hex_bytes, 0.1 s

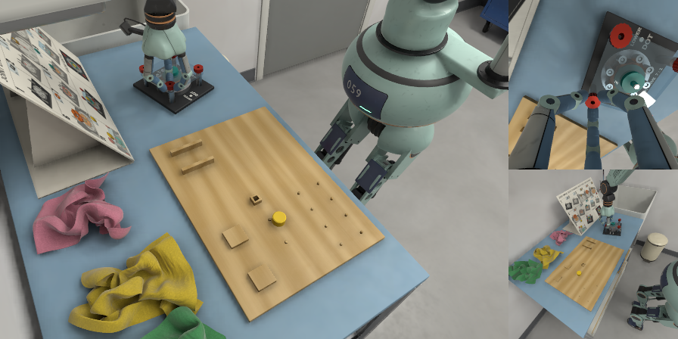R -165 541 698, 0 100 0, 77 1 64, 17, tips 0 -17 146, 14 8 145, -15 8 146. Base. Camera 606, 4 77 64, 100 -6 0

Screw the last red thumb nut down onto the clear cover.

8018068007F4807968FC3800800800800800800800800800800800800
